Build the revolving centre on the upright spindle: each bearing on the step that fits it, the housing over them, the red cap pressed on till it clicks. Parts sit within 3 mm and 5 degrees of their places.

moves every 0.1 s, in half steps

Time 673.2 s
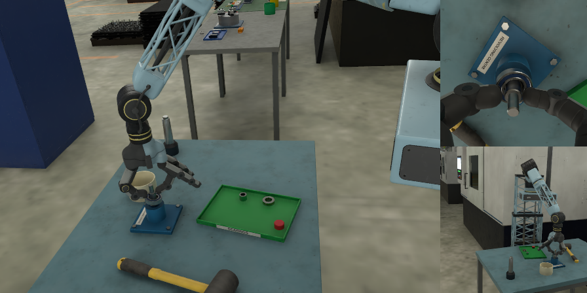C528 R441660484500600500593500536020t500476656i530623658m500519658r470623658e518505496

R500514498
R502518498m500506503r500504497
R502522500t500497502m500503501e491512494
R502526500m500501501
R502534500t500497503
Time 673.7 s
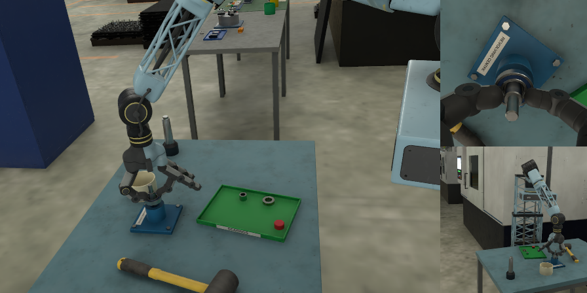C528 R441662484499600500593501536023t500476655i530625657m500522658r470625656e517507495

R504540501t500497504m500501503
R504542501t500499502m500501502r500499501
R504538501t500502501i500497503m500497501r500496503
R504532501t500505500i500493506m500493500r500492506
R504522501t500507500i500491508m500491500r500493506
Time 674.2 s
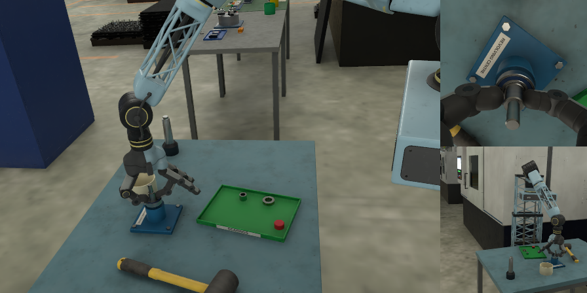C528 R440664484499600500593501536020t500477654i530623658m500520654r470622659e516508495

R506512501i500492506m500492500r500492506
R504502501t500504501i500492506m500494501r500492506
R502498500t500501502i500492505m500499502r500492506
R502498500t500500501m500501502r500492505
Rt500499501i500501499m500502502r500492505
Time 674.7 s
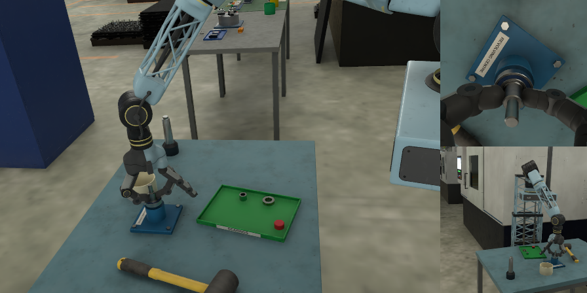C528 R441663484500600500593500536017t500478656i530604673m500519657r470609669e516508495

Rt500499501i500507495m500503502r500497502
Rt500501501i500511493m500500501
R500498502i500509494m500500501r500501499
R500482502t500501500i500501500m500499500
R504460501t500500499i500494504m500500499r500499500
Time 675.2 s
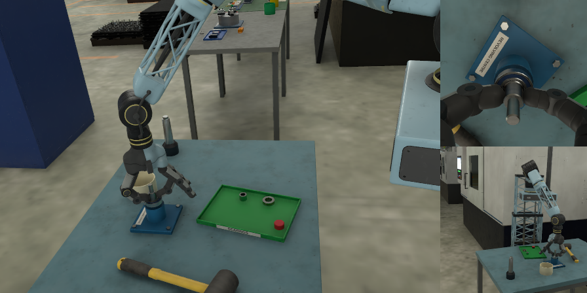C528 R441662484500600500593500536019t500478657i530609670m500520659r470606671e517507495

R516432502t500499499m500500499
R536418504502500500500t500498499m500501499e535420498
R563424510506502501500t500495501i500507496m500505501r500507496e541404491
R591442513508506500500t500494501i500509494m500507501r500509494e543402483
R610464513510508500500t500493501m500508502r500513491
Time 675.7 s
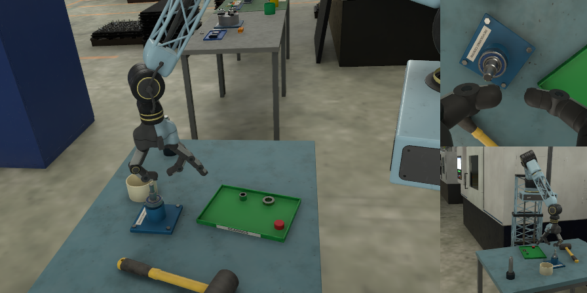C528 R453645486499600504594500534027t500474657i530608670m500523658r470610668e526486493

R614480514512508501500i500511492r500511491
R616496512512508501500i500510492m500504501r500509493
R614504514512508501500i500509492r500506495
R604512513511508498500i500508493r500504497
R590516510511508498500i500508493r500502498e467472427
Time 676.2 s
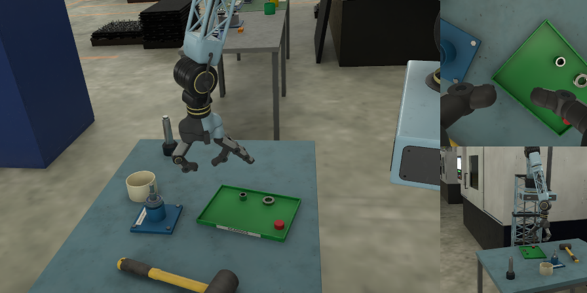C528 R482643489498599514596498527038t500468657i530618663m500530660r470623658e529469481

R578518510510506500500i500508493r500501499e457482420
R564516506508504500500i500505496e463492436
R556516507507504497500e477502468
R552516508507504497500e495508503
R550518507506504499500e511510531
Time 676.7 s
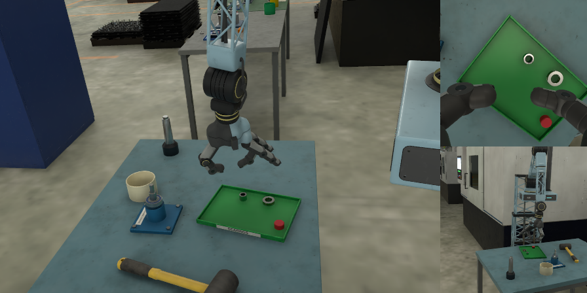C528 R499648492499598521597497523038t500468658i530625657m500530660r470624657e522467470

R558524505508506502500e523520561
R568534507510506502500e532534583
R575542511510506502500e535548596
R575556511508506502500e531566597
R570566506506504501500
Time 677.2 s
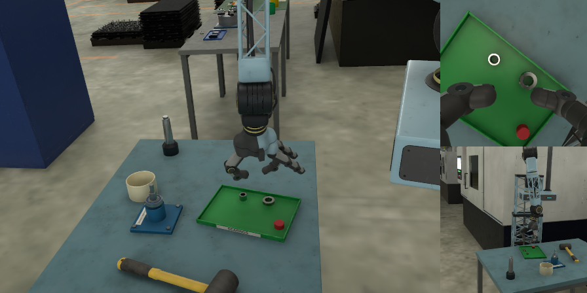C528 R516657494499596528598496517038t500468658i530625657m500530660r470624657e529477490

R549564503504502501500
R526550502
R508528500
hold
hold
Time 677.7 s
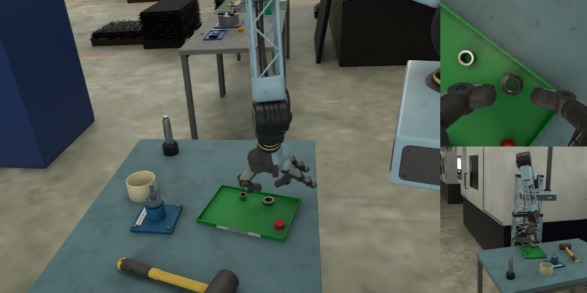C528 R523668494499595530599496516038t500468658i530625657m500530660r470624657e531490501

hold
hold
R500510500
R502520502
R502528502
R500532502
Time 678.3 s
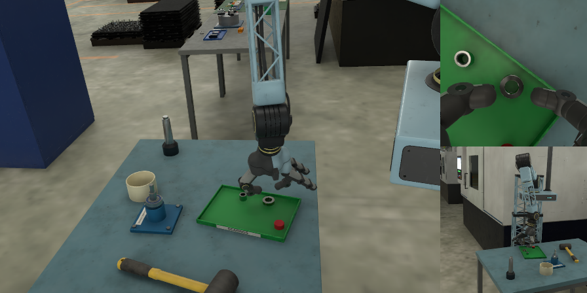C528 R523670495499595530599496516038t500468658i530625657m500530660r470624657e530493502

R500532500
R500530500
R500524500
R500520500
hold
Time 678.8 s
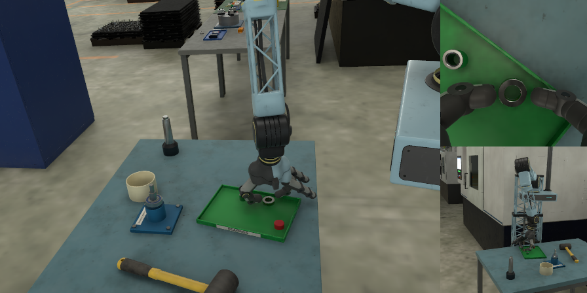C528 R523678495499595530599496517038t500468658i530625657m500530660r470624657e529501505

hold
R500500498
hold
hold
hold
Rt500504500m500497500
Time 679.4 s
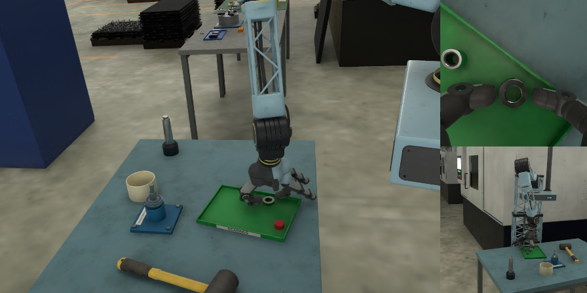C528 R523679495499595530599496516038t500468658i530625657m500530660r470624657e529502505

Rt500505500m500496500
Rm500496500
Rt500503500m500496500
Rt500503500m500496500
Rm500496500
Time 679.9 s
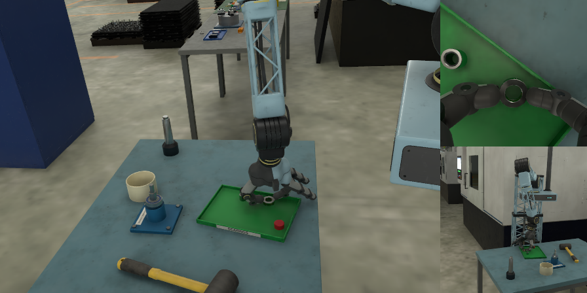C528 R523679495499595530599496516028t500473658i530625657m500524660r470624657e529502505

Rt500499500m500499500
Rt500504498i500497503m500491496r500497503
Rt500510495i500493506m500482491r500493506
Rt500514493i500493506m500476487r500493506
Ri500492506r500492506
R500500500t500516492i500492506m500475487r500492506
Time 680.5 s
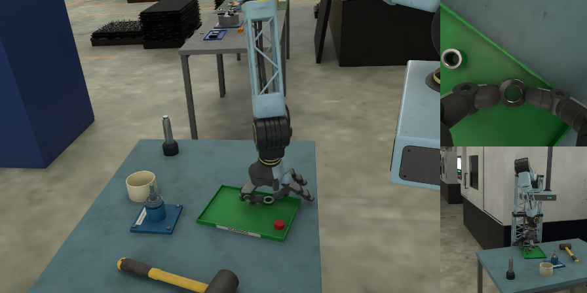C528 R523679495499595530599496516027t500473658i530617663m500524660r470617663e529501505

R500498500i500492506r500492506
R500494502i500492505m500475486r500492505
R500486502i500492505r500492505
R500476500i500493504r500492504
R496462499i500492504r500492504
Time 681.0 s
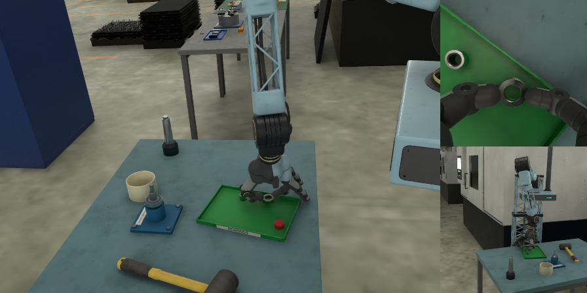C528 R523676495499595530599496516027t500473659i530605671m500523660r470605672e529498504

R488450497
R471438493500494500500i500494503r500493503
R447432488500488500500i500494503
R425434485500480500500
R412442480500476500500
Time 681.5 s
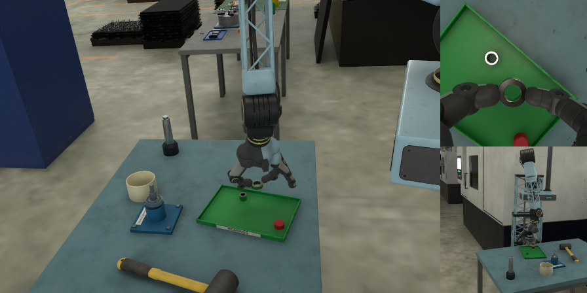C528 R513661493496595529597497524027t500473659i530596676m500523660r470595676e527481492

R406450479500474500500
R403456478500472500500
R400462479500472500500
R399468477500472500500
R399472477502472500500
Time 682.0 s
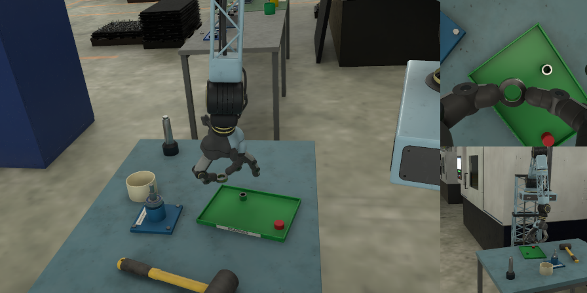C528 R488650487489596527588497547027t500473659i530595677m500523660r470595676e518471469

R401476477502474500500
R404478480500476500500e471496430
R412482482500476500500e476500443
R422486484500478500500e479504450
R424488483500482500500e491506488
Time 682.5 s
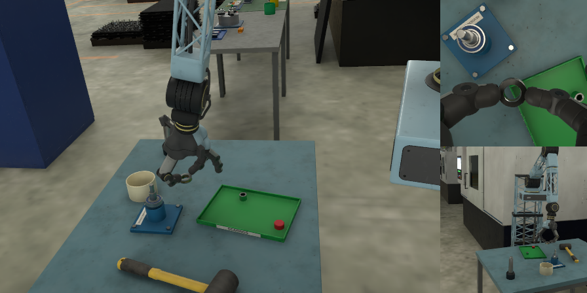C528 R464645482483596525576496565027t500473659i530595677m500523660r470595676e510470450

R424488483502486502500e503510530
R431490488500490502500e506514545
R443496491e501518533
R457500490e497518520
R477502493e496510507
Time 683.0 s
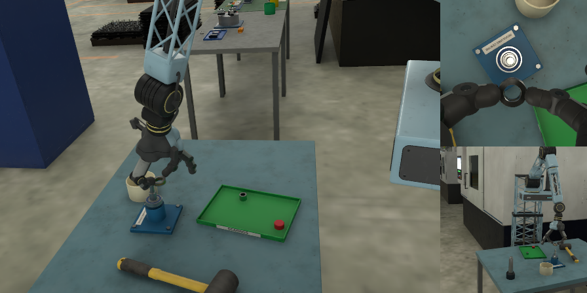C528 R448643478481595523571496571027t500473659i530595677m500523660r470595676e511473458

Re498504500
hold
hold
R489500512500500502500
R480504526499500504500
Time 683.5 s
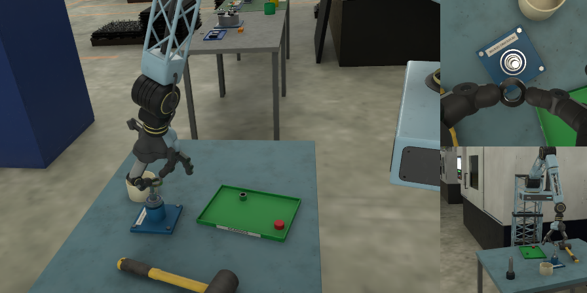C528 R446643479481595523571497571027t500473659i530595677m500523660r470595676e510474459

R476516533497500505500
R479526530497498505500
R485536519
R492542506500500502500e471532483
R498544500e467532472
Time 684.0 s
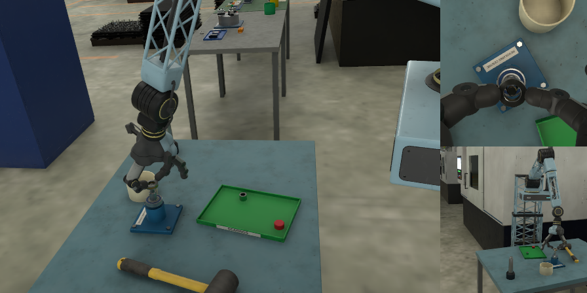C528 R442651485478595521570501571027t500473659i530595677m500523660r470595676e507482463

R498540498500500502500t500517490m500476487e470530471
R500532500e477526476
R500526500e480522479
R500524500e482520481
R500522500e484518482
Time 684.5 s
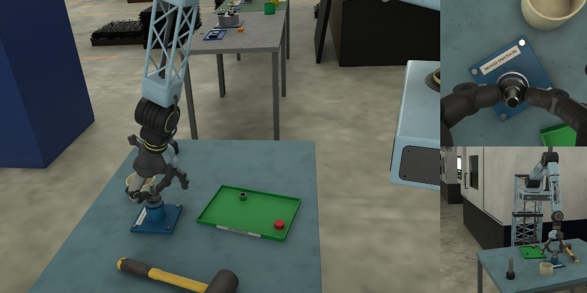C528 R441659485477595521570501571026t500473659i530595677m500523660r470595676e502488458

R502514500e489512485
Re495506493
Re497504497
Re497504497
Re497504497
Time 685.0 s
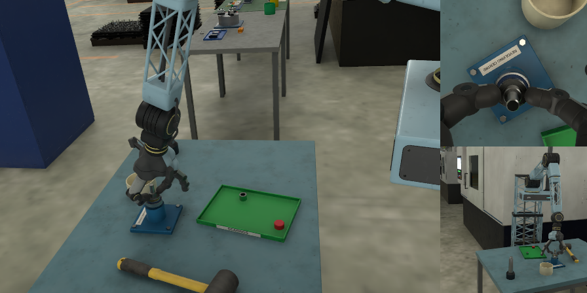C528 R441661485477595521570502571026t500473658i530595677m500523660r470595676e501489456

Re498504498
Rt500512493m500481491e498504500
Rt500504498m500493498e498504500
Rt500499500m500500501e498504500
Rm500501500e498504498
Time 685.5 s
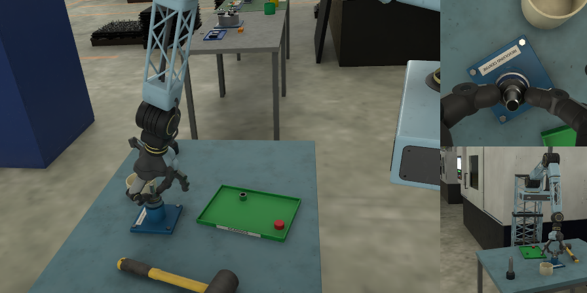C528 R441661485477595521570501571027t500473658i530595677m500523660r470595676e501489456

R500504500t500499500m500502500e497504497
Rt500499500m500502500e497502497
Rt500496500m500504500e498502500
Rt500493501i500510495m500507500r500510495e500502500
Ri500517491r500516491e500500500
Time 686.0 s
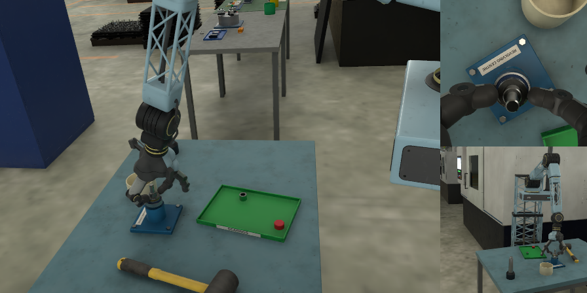C528 R441661485477595521570501571035t500469658i530597676m500528660r470597675e500489456

Rt500498500i500519489m500503500r500517490e500500500
Ri500515489r500515490e500500500
Rt500501499i500511491m500499500r500511492e500500500
R500496500t500501500i500510492r500509493e502498502
R500484500t500501500r500506495e510488510
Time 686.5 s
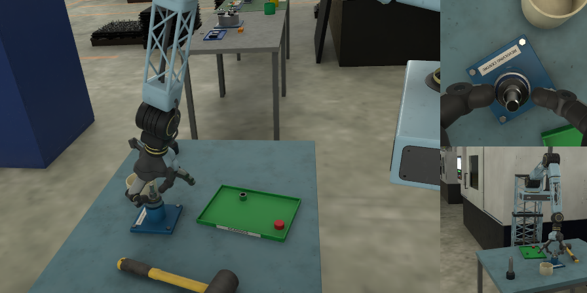C528 R441661485477595521570501571040t500467658i530621660m500530660r470619661e500489456

R504468501i500504497r500505497e520474519
R515450506r500503498e530456519
R531440509500502498500r500502499e536444512
R552450514500504498500e529446490
R570468518500506498500e516454467
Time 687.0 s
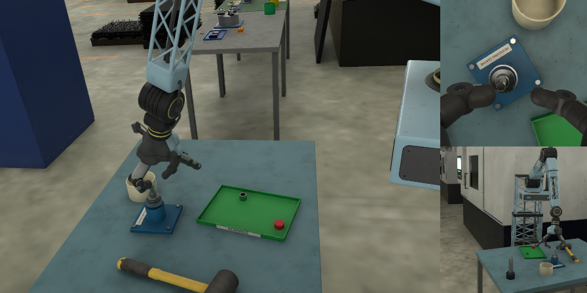C528 R447649486478595522571501570039t500468658i530625657m500530660r470625657e507478457

R572484518500506498500e511468478
R558494513500506498500e517480514
R550504514500506498500e523490542
R546506515e522496540
R545504510500504498500e519494533
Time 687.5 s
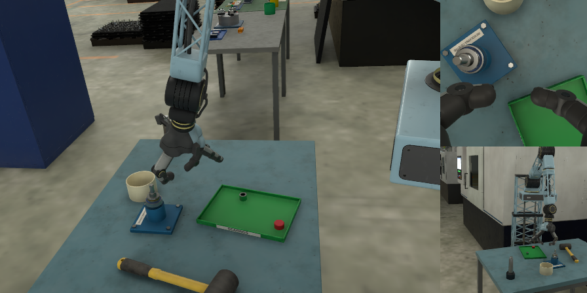C528 R462648491480595523574500567039t500468658i530625657m500530660r470625657e512473461

R562508514500506498500e524496540
R583516521500510498500e532500559
R598524529500510498500e541508579
R599528527500510498500
R595536524500510498500
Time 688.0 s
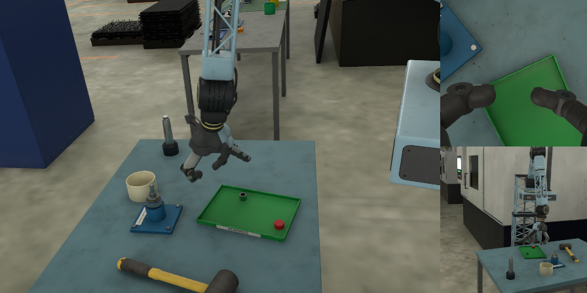C528 R483652496483595526579498561039t500468658i530625657m500530660r470625657e521474477

R593542523500512498500
R585548524500510498500
R576552519
R555548512500504500500
R531540507
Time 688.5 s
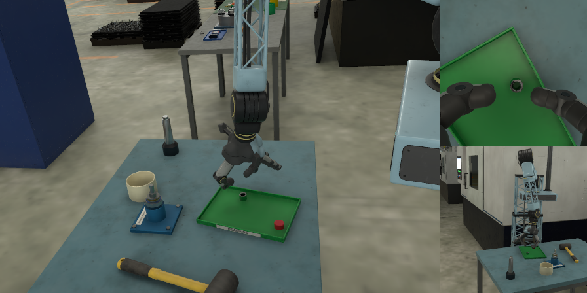C528 R503664501486595527583497555039t500468658i530625657m500530660r470625657e531485498

R512524503
R504510501
hold
hold
R500508500t500501500m500499500
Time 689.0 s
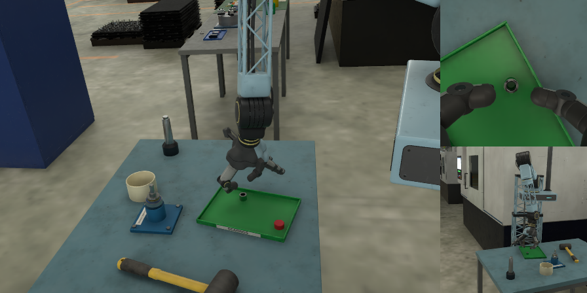C528 R505667501486595527584497555039t500468658i530625657m500530660r470625657e532489501

R498518500t500505500m500495500
R498528500t500502499i500499500m500496499
R498532500t500507497i500497503m500489495r500497503
R500534498t500502500i500501499m500498500r500499500
R500530500t500501500i500503497m500498500
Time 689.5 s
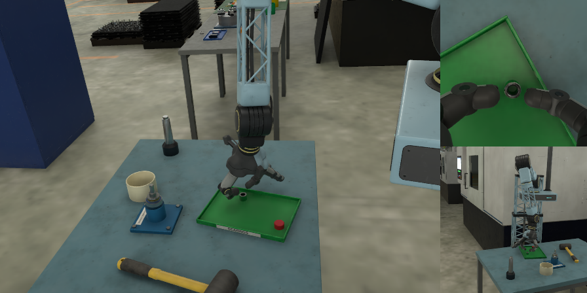C528 R504674501486595527584497555025t500473657i530622660m500522658r470623659e530496503

R500524498t500505498i500499501m500492497r500497503
R500518500t500500501i500501499m500502501r500502498
R500510498i500501499
hold
R500500500i500503497r500503497
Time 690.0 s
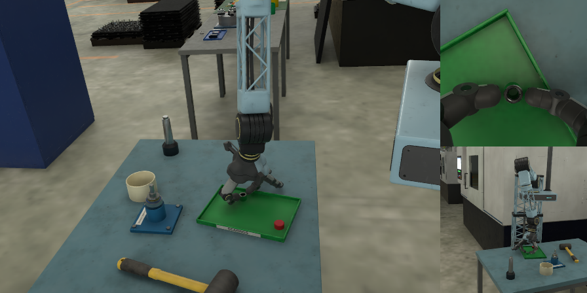C528 R505678501486595527584497555027t500473658i530622660m500524660r470620661e529500505

Rr500503497
Rt500503500i500503497m500499501r500505495
Rt500506500m500496501
Rm500495500
Rt500504500i500503497m500495500
Rt500503500m500495500
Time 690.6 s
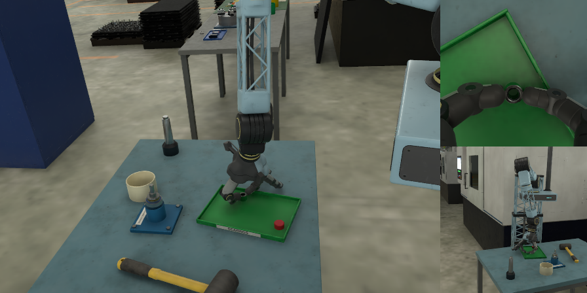C528 R505678501486595527584497555018t500478658i530621660m500520661r470619662e529500505

Rt500500499i500503497m500496498r500505495
Rt500506496i500500499m500487493r500502498
Rt500511492i500497503m500480487r500499501
Rt500513492i500494505m500479488r500495504
R500500500t500515492i500494505m500478488r500494504
R500498500i500493505r500494504
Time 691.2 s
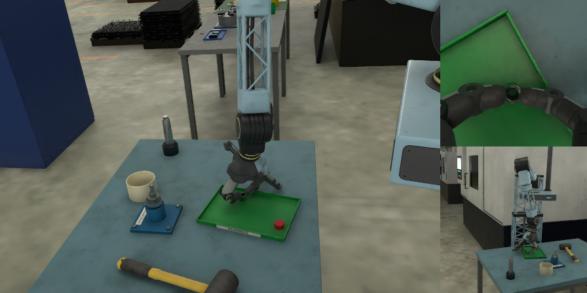C528 R505678501486595527584497555015t500479657i530615666m500517659r470613666e530500505

R500496500r500494504
R500492500i500496503r500492505
R500482500i500495503
R500468500
R493450496i500499501r500496502
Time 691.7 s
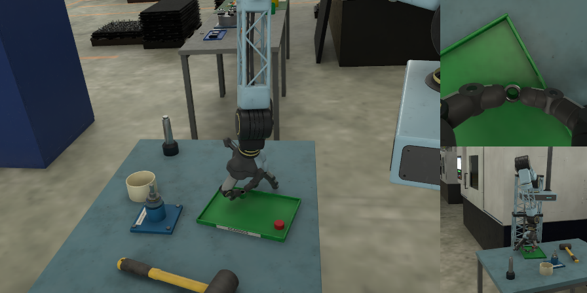C528 R504674501486595527584497555014t500479658i530606671m500517660r470604672e530496503

R479434491500498500500i500497501r500496502
R455424481500494498500
R434422473500490498500i500498501r500496502
R413430466500488500500i500495502
R406440462500488500500
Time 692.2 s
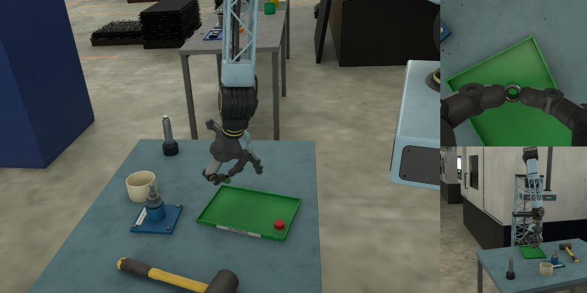C528 R492656496484595526580497560014t500479658i530603673m500517660r470599675e525477486

R400450461500488498500e459460402
R397456458500488498500i500495502r500498501e470474425
R397466458500488500500e479486450
R400470461500488500500e475494449
R402476461500490500500e474500453
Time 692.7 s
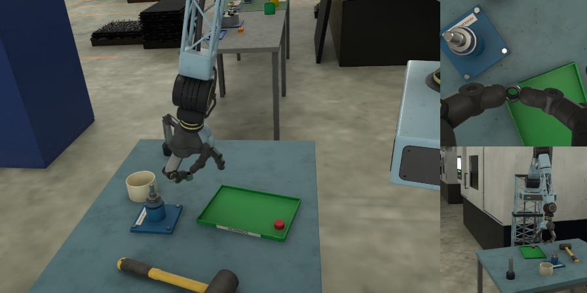C528 R465646486482595525573496568014t500479658i530595676m500517660r470597676e517471467

R403480459500492500500
R421490468500494502500
R445498479
R472500489
R489500495500500500500
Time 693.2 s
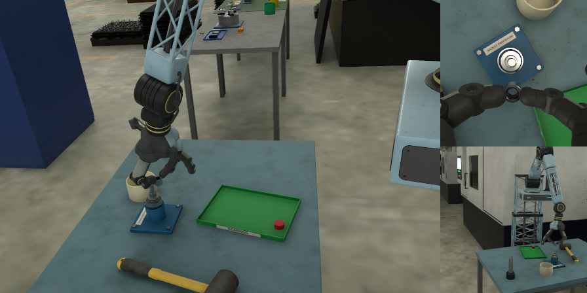C528 R448643478481595524570496571014t500479658i530595676m500517660r470597676e513474463

hold
hold
hold
hold
R491500514497500505500
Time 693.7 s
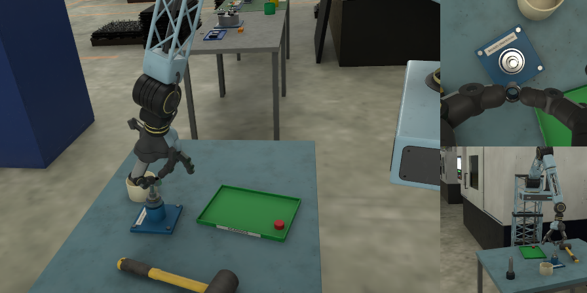C528 R447643478481595524570496571014t500479658i530595676m500517660r470597676e513474464

R477502528493500513500
R472508533492500517500
R477514528494500515500
R486516515496500509500
R495514505
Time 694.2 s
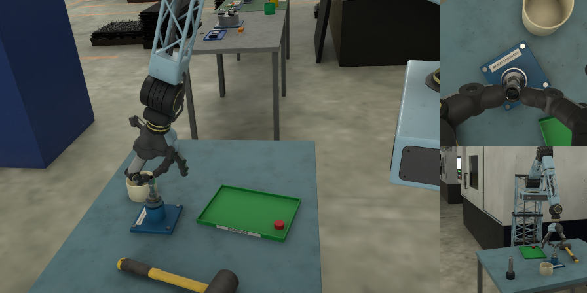C528 R442646484471594519570508571014t500479658i530595676m500517660r470597676e512477465

R498514502
R500516500
R498520500
R498524500
R500526500
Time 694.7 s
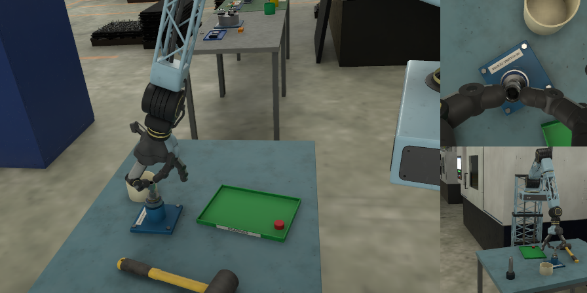C528 R441651484471594519570508571014t500479658i530595676m500517660r470597676e510481468

R500526500
R500516500
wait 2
Rt500511493m500483491
Rt500504498m500494497
Rt500499500m500500501
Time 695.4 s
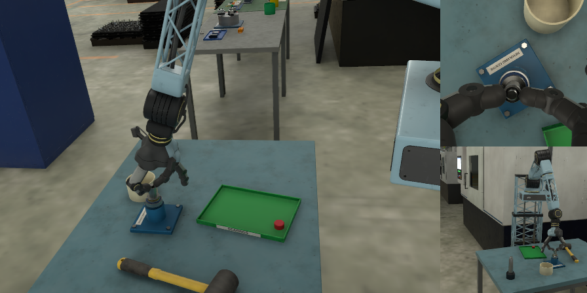C528 R441654484470594519570508571014t500479658i530595676m500517659r470597676e510484471

Rm500501500
Rt500499500
Rt500498500m500501500
Rt500496500m500503500
Rt500492501i500510495m500507500r500509495
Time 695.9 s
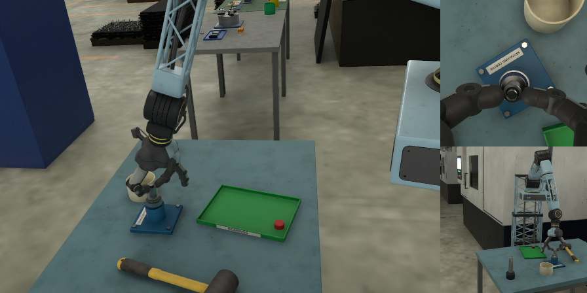C528 R441654484471594519570508571021t500476657i530595676m500520660r470597676e510484471

Rt500488502i500519489m500512500r500516490
Rt500493500i500520488m500509500r500516490
Ri500518488m500505500r500516489
Ri500512491m500501500r500512491
Ri500508494r500510492
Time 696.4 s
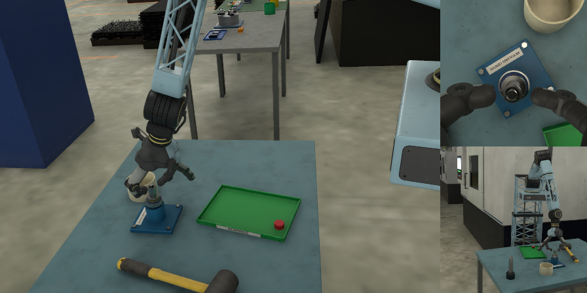C528 R441654484471594519570508571039t500468657i530621660m500530660r470620661e510484471

hold
R500496500t500501501i500502498
R500482500
R501468504i500501499r500501499
R500458527i500503497
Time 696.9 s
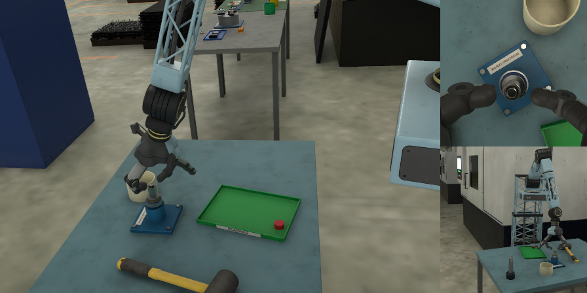C528 R442650485470594519570508571038t500468658i530621660m500530660r470624657e511481469

R500456553e523470505
R499462578502500498500i500504496e540484550
R503470593
R502476599
R501478603502500498500
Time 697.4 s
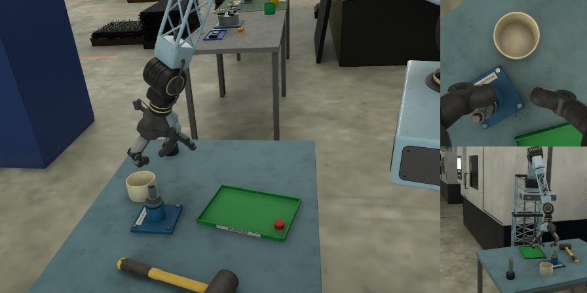C528 R442641506471594520570506571038t500469658i530621660m500530660r470624657e521478481

R500482607
R500484609
R502486609502498498500
R502488609
R500490607502500498500
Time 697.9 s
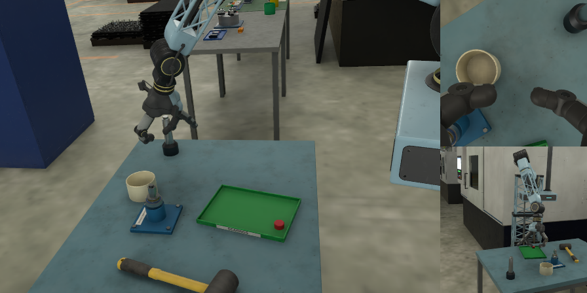C528 R442638535473594521570504572038t500469658i530621660m500530660r470624657e536486503

R500492609
R500494609504500501500e531540544
R502496607504500501500
R500496607504500499500
R502500609
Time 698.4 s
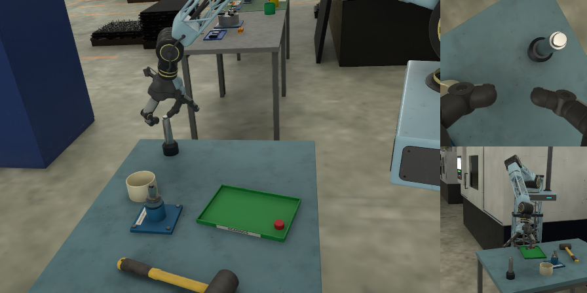C528 R443636563475594524570501572038t500469658i530621660m500530660r470624657e546499516

R501504605
R502508597502500500500
R501512574
R499516549
R499512524
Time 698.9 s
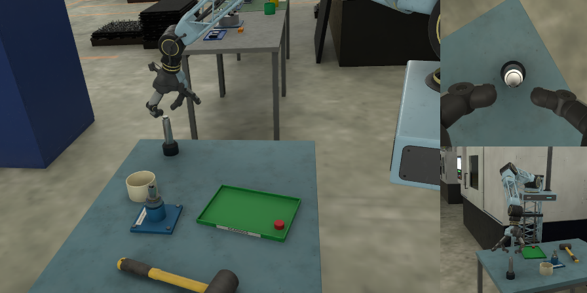C528 R443639582475594524570501572038t500469658i530621660m500530660r470624657e550514523

hold
R500498502502502500500
hold
hold
R493508503
